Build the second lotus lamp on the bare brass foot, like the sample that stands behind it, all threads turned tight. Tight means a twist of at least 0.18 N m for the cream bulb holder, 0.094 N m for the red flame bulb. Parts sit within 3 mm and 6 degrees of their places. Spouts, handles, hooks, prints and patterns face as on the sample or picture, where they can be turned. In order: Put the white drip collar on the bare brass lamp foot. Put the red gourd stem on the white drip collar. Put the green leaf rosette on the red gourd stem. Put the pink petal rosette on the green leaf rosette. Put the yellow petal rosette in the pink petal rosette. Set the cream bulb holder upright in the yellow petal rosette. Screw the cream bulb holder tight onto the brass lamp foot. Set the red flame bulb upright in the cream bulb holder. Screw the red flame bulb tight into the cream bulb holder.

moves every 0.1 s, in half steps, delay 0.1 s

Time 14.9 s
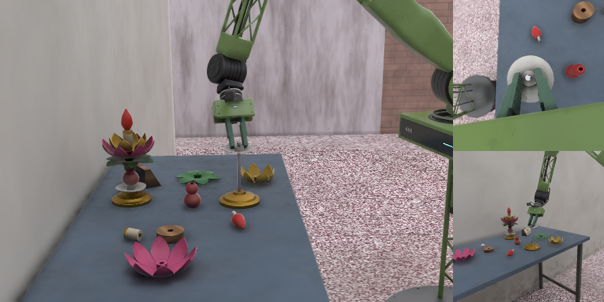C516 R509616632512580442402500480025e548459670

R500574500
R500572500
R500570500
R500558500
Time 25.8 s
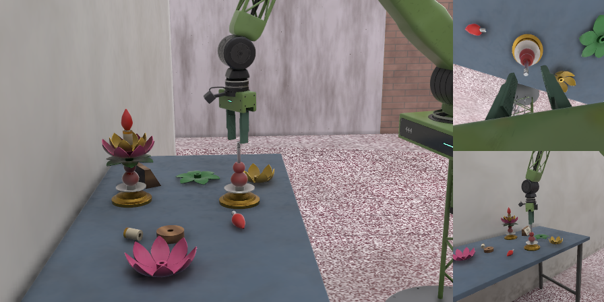C516 R507608637500600499444501583046e565445650

R463482563502514499485
R455508579502514499500
R449530585500514500500
R449544585500514500500
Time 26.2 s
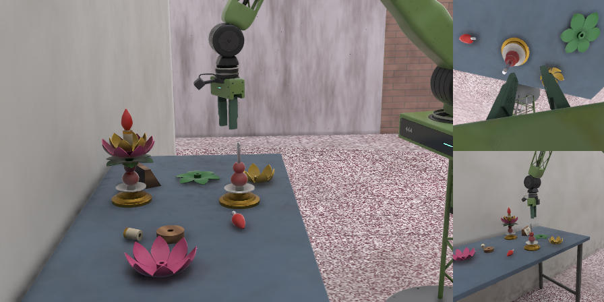C516 R500603650500600500452500588039e564445659

R450554582501514502500
R454560580501514502500
R455564579501514502500
R458570575500516500500
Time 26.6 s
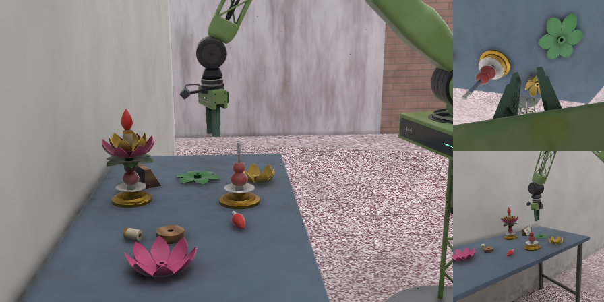C516 R489614668500600500462500592031e552454670

R459572570500516500500
R462574566501514502500
R467568556501512502500
R475560540501510502500
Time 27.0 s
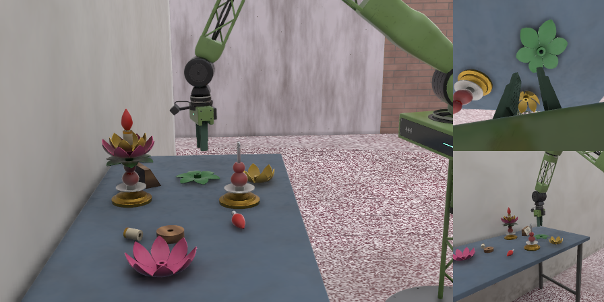C516 R480630684500600500472500596031e540468681

R485546527
R492530514500502500500
R497514506
R498504501
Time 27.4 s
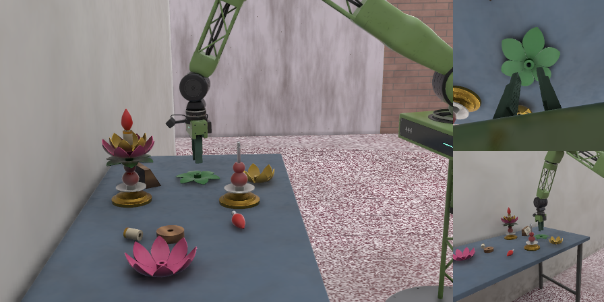C516 R477641690500600500477500597031e534477686

hold
R500500500
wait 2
R500508500
R500516500
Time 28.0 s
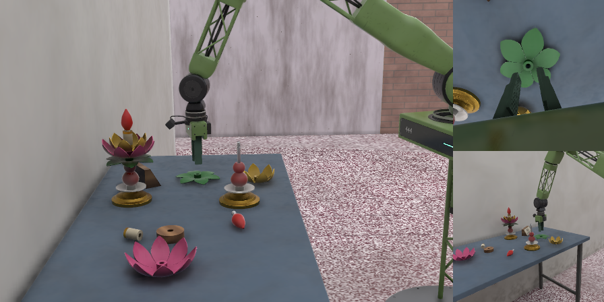C516 R477641691500600500477500597031e533477686

R500530500
R500540500
R500540500
R500532500
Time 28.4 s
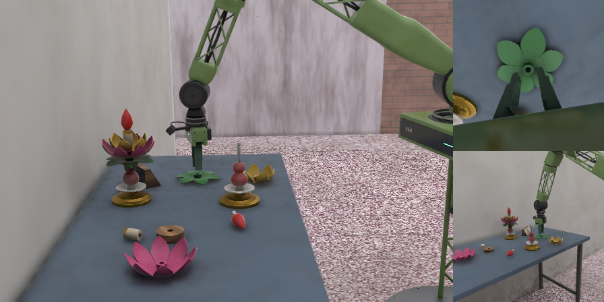C516 R477647691500600500477500597031e530482686

R500522500
R500512500
hold
R500500500501500502488
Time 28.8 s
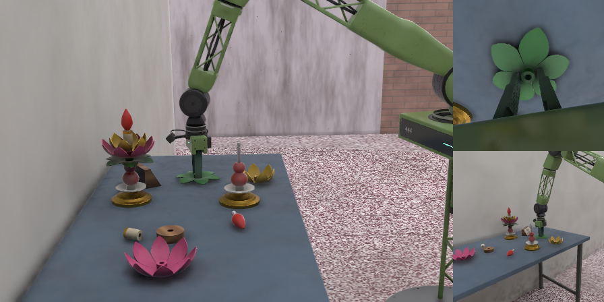C516 R476652691500600500477500597031e528485687

hold
hold
hold
hold
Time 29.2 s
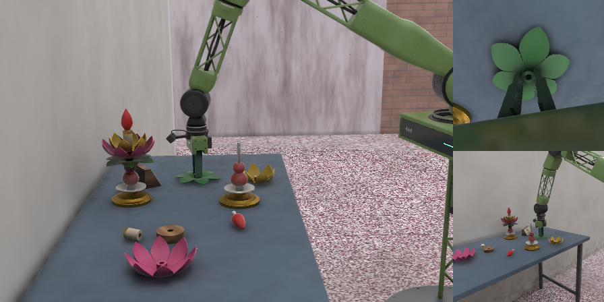C516 R477652691499600500477500597022e528485686

R500500500500500500496
hold
hold
R502490499
R501480497
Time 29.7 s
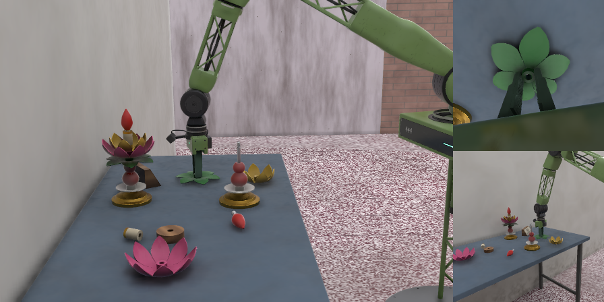C516 R477652691499600500477500597022e528485686

R506458490500496500500
R511440482500494500500
R520424467500492500500
R527418454499490498500
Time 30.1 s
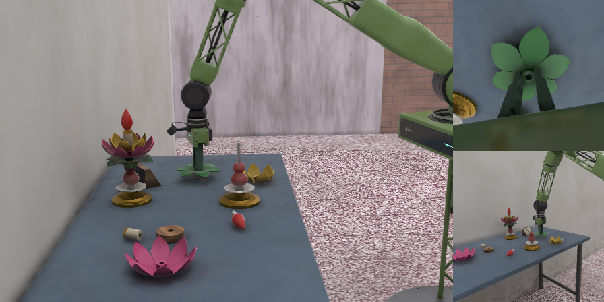C516 R478644689499600500475500597022e532479685

R531416445501488497500
R534418443502488499500
R537422437500488500500
R538424434499488498500
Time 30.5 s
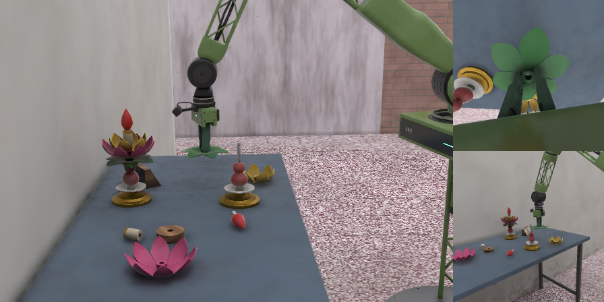C516 R484626677499600501467499594022e544463676

R539428431499488498500
R541430430500490500500
R542434429500490500500
R542438425499488498500
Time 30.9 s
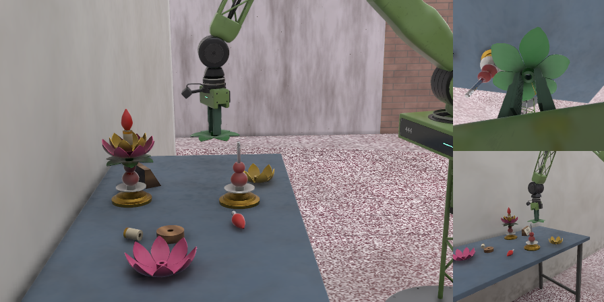C516 R493610663499600501459499591022e557450667

R543450422499488498500
R544460424500488500500
R541482430500488500500
R535506441499490498500
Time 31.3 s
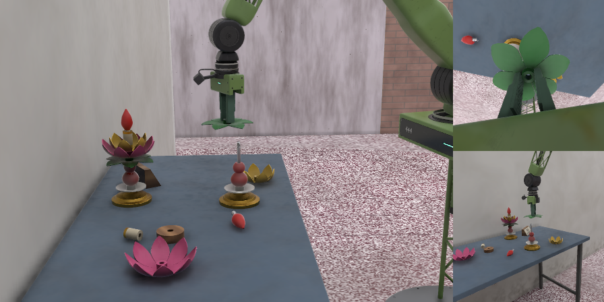C516 R502599646499600501451499587022e569441657

R522524457499492498500
R516534475500494500500
R509530488
R503520494500498500500
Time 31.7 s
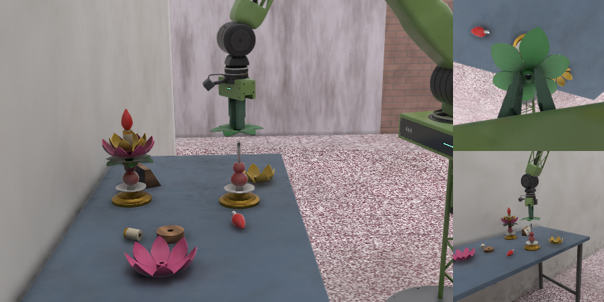C516 R508603636500600501445499584022e569442650

R500510500
hold
hold
R500498500
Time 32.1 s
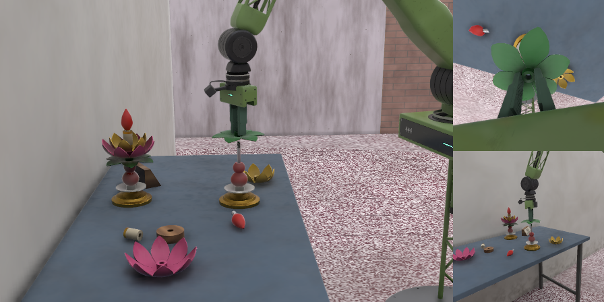C516 R508606635500600501445499583022e567444649

hold
R500502500
R500506500
R500514500
R500520500
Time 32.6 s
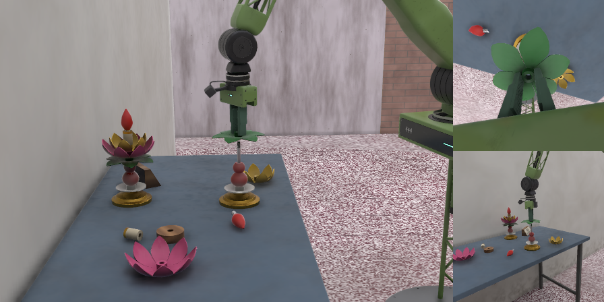C516 R508606635500600501445499583022e567444649

R500528500
R500534500
R500546500
R500552500
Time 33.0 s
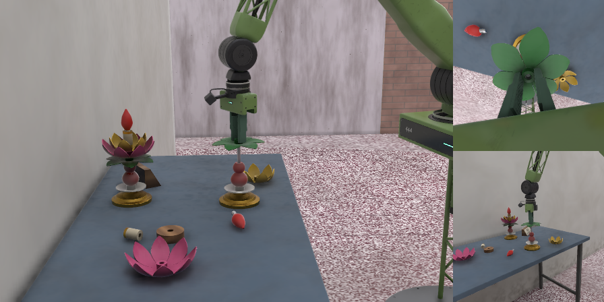C516 R508612635500600501445499583022e563448648

R500550500
R500538500
R500522500
R500510500
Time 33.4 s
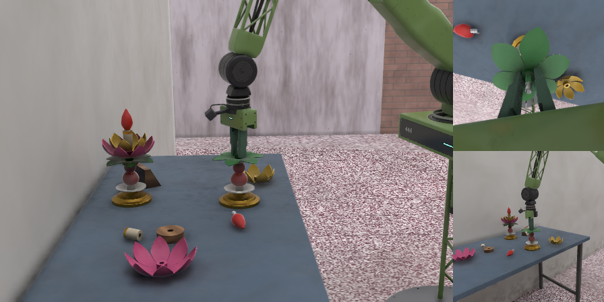C516 R508622635500600501445499583022e556454646

R500502500
hold
hold
R500500500500500500510
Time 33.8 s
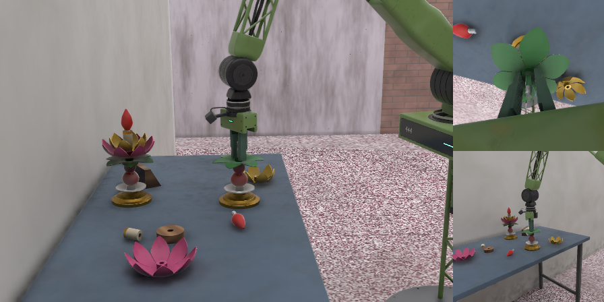C516 R508624635500600501445499583022e555455646

R500500500500500500509
hold
hold
R500498500
R500490500
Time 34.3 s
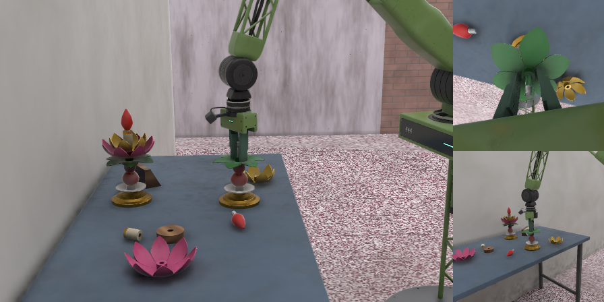C516 R508624635500600501445499583031e555455646

R500478500
R500464500
R499454498
R499448494500502500500
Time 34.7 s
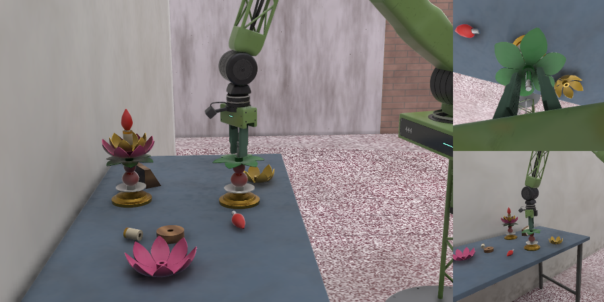C516 R508619635500600501445499583031e558452647

R493444481500504500500
R486446464500506500500
R475456441500508500500
R466472421500508500500
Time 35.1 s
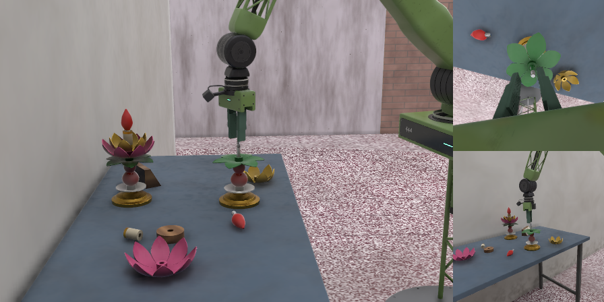C516 R506607631499600500447499585031e566445646

R460488407500508500500
R457500402499510498500
R458510399499510498500
R458518399498508501500
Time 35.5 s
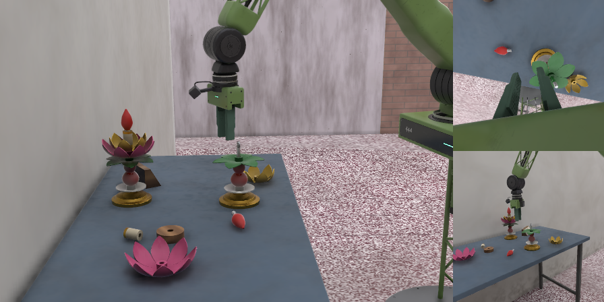C516 R498603612500600501453500588031e565449636

R459524401498508501500
R458528404498508501500
R457532402500508500500
R458534404500508500500
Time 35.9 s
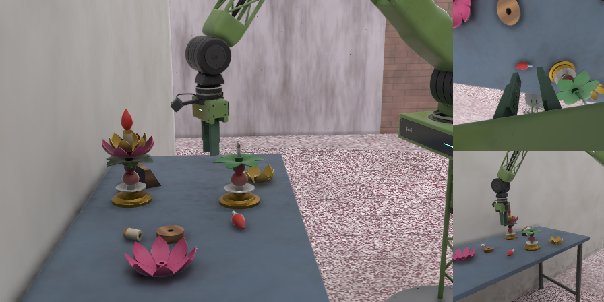C516 R489608591500600500458500591031e559459623

R459536406498510501500
R459538406498510501500
R461540405498508501500
R460544407501508502500
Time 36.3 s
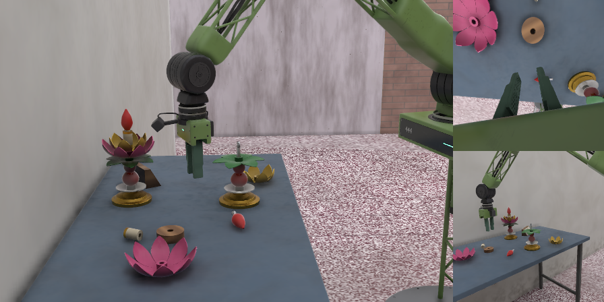C516 R479616570501600500465500594031e553473609

R461546409501508502500
R461550409498508501500
R463554415498508501500
R466558421498508501500
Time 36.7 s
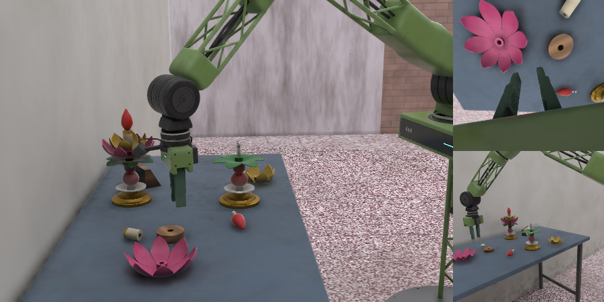C516 R471626550501600501471500596031e547490596

R472558431498508501500
R477552448498506501500
R485540470498504501500
R493528483
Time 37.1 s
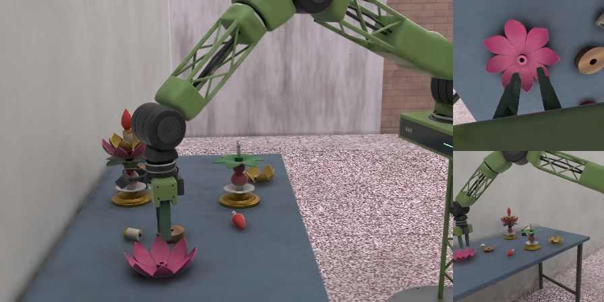C516 R464638535501600500476500597031e542507587

R498514492
hold
hold
hold
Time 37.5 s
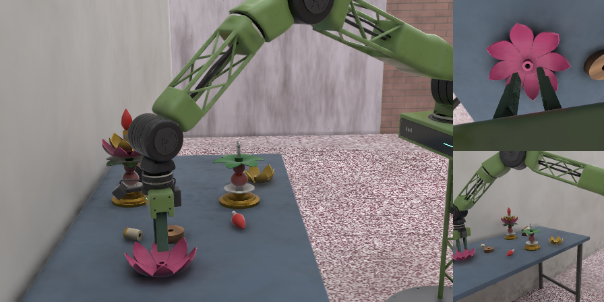C516 R463642533500600500477500597031e541511585

R499508498
R499516498
R499530498
R499538498
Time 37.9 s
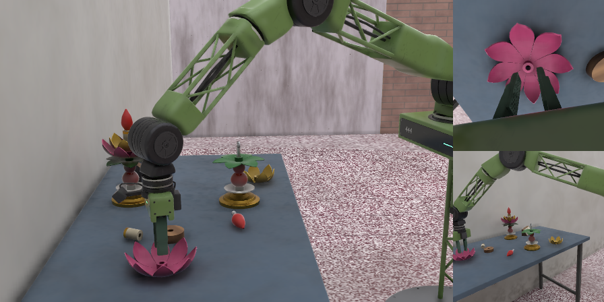C516 R463644532500600500477500597031e541513585

R499542498
R500534500
R500522500
R500512500
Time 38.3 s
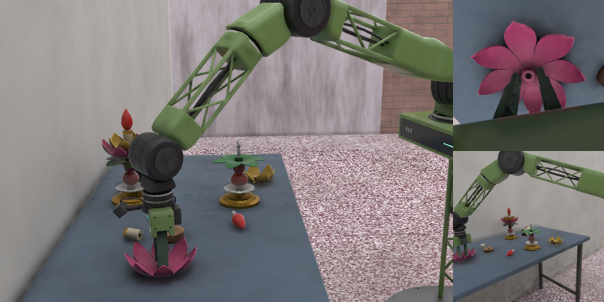C516 R463652532500600500477500597031e539518584

hold
hold
R500498500502500499488
hold
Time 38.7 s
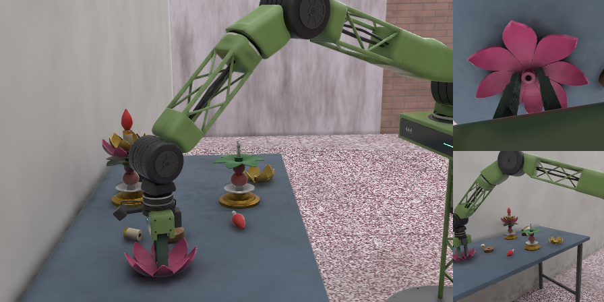C516 R463653532500600500477500597031e539519584

hold
hold
hold
R500500500498500501495
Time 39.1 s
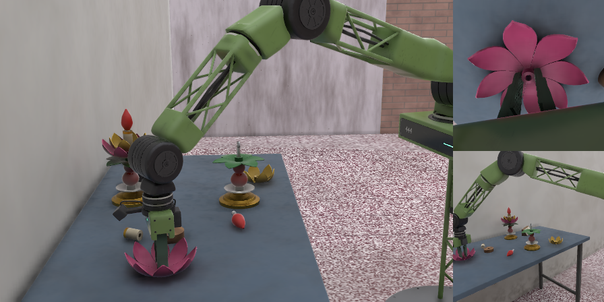C516 R463653532501600500477500597023e539519583

hold
hold
R500492500
R501482502
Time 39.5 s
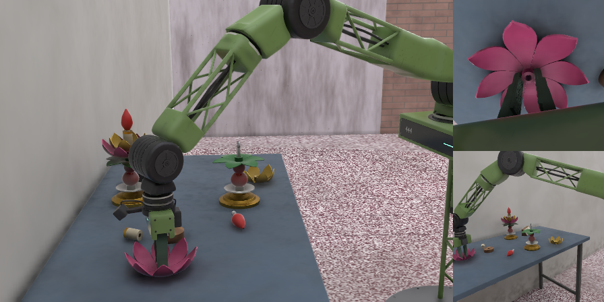C516 R463653532500600500477500597023e539519584

R504462511
R510446525502498499500
R518432543502496499500
R524430558500496500500
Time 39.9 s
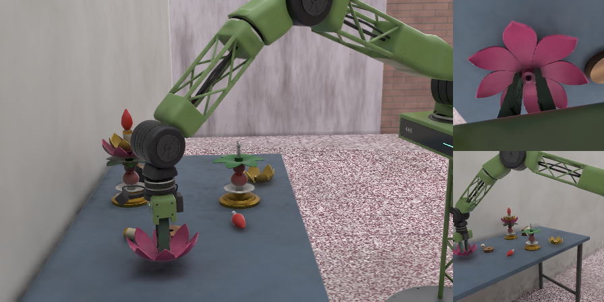C516 R465644536500600500476500597023e541512586

R529432571500496500500
R533440578
R536446583502496499500
R536448586
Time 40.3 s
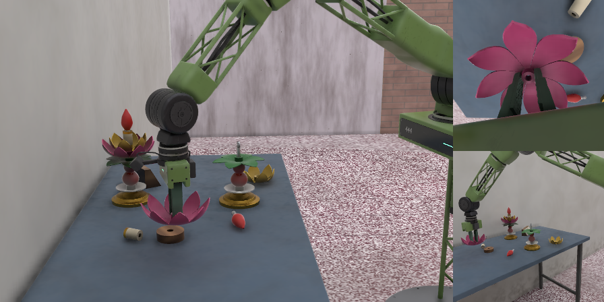C516 R472630551500600500473500596023e545493595

R537450587500496500500
R537454587500496500500
R538456589501496497500
R538458589501496497500
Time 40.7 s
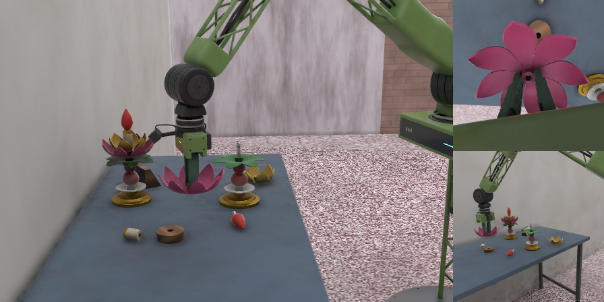C516 R480620570500600500470500595023e551476607

R539460591502496499500
R540462593502496499500
R537466592500496500500
R537466592500496500500
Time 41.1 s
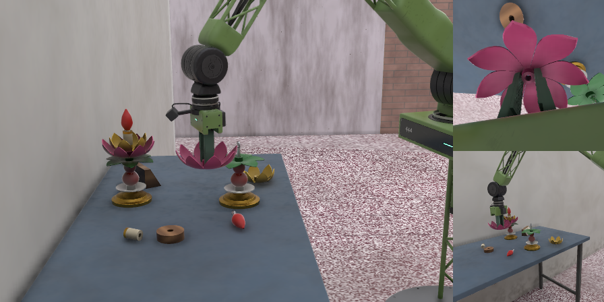C516 R488611590500600500467500594023e557462620

R540468593502496499500
R541472594502496499500
R539476595502496499500
R541478594502496499500
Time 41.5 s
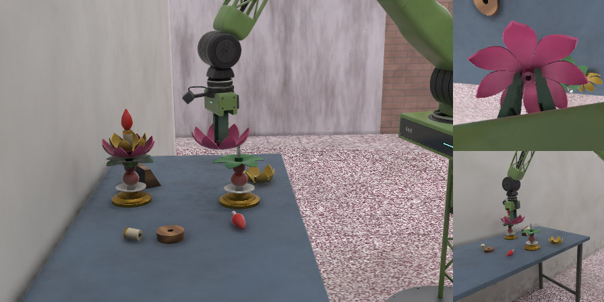C516 R497605611500600500464500593023e563451633

R538486589500496500500
R535494584500496500500
R528506569
R522512550501498497500
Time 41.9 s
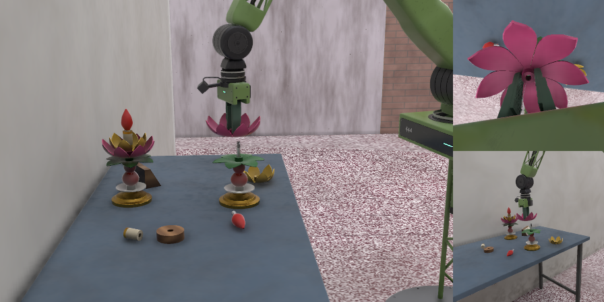C516 R505603630500600500461500592023e568444645

R513514530
R506514515
hold
hold
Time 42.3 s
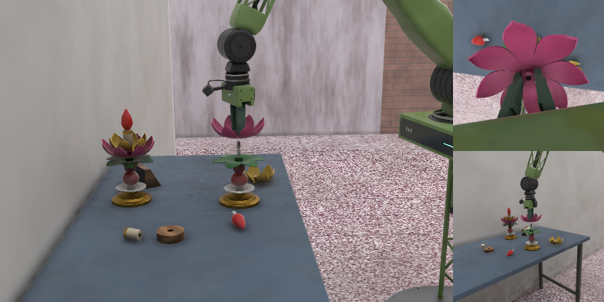C516 R508606635501600500461500592023e567444649

R500498500
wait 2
R500502500
R500508500
R500516500
R500522500
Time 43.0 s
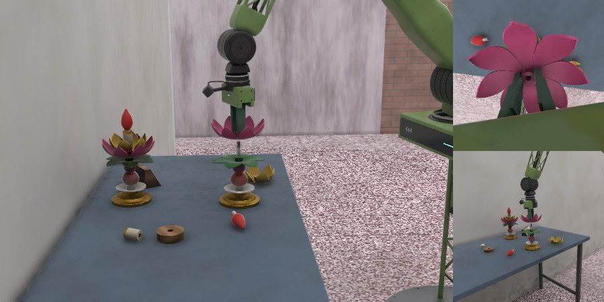C516 R508607635501600500461500592023e566445649

R500532500
R500542500
R500544500
R500538500
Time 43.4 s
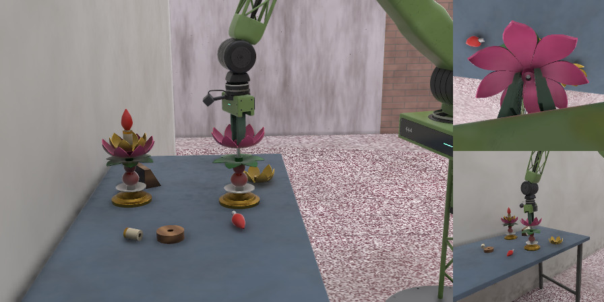C516 R508614635501600500461500592023e561449648

R500526500
R500512500
hold
hold
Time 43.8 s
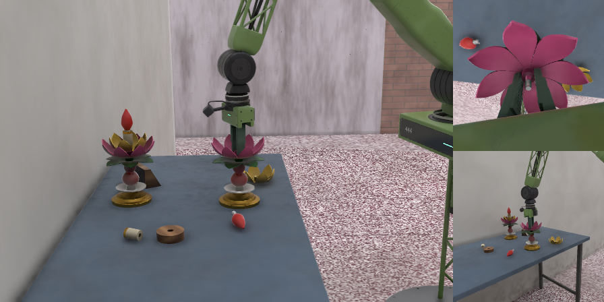C516 R508620635501600500461500592023e557453647

R500500500
hold
R500502500500500500510
R500500500501500502508
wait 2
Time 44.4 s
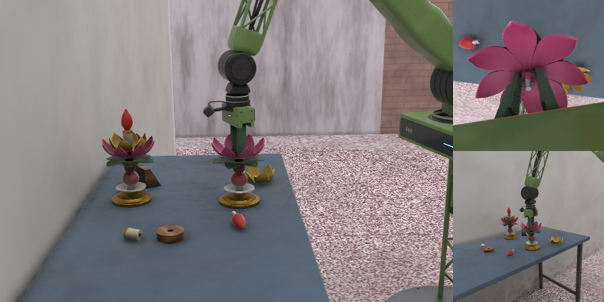C516 R508620635500600501461500592031e557453647

hold
R500494500
R500486500
R501472502
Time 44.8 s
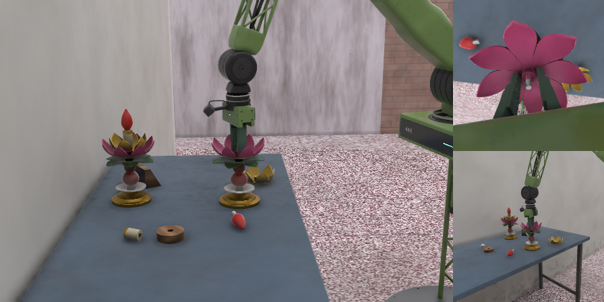C516 R508619635500600501461499592031e558452647

R502458503
R505448513500502500500
R508444526499504498500
R514450545499506498500
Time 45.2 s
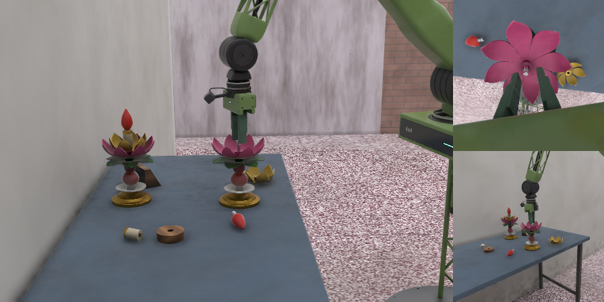C516 R509609637500600501462499592031e563447649

R523462563500506500500
R527482579500506500500
R529500587500506500500
R528520588500506500500
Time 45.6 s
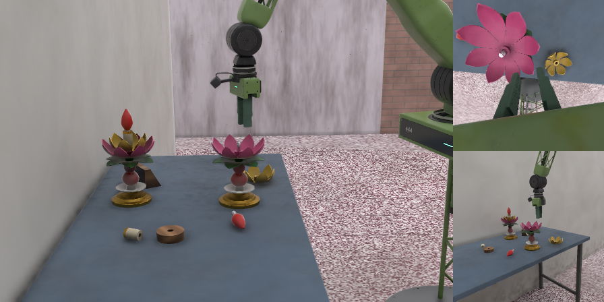C516 R514603652500600500466500594031e570440658

R527536583500506500500
R526554577502506499500
R524564569502506499500
R520574558500506500500
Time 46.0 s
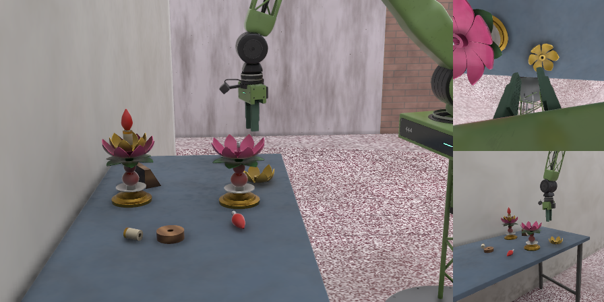C516 R520612669500600500470500595031e567442670

R516582548501506502500
R512586537503506501500
R508584526500506500500
R505572516500506500500
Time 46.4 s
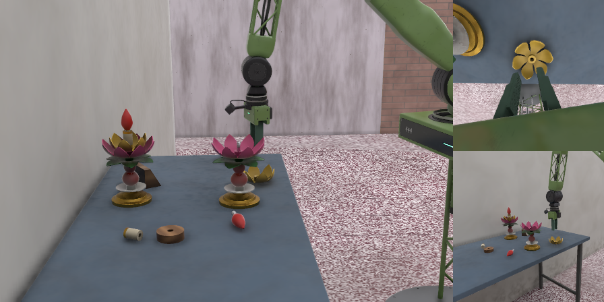C516 R523630679500600501475499597031e554453677

R502558508
R503538501
R501522502
hold
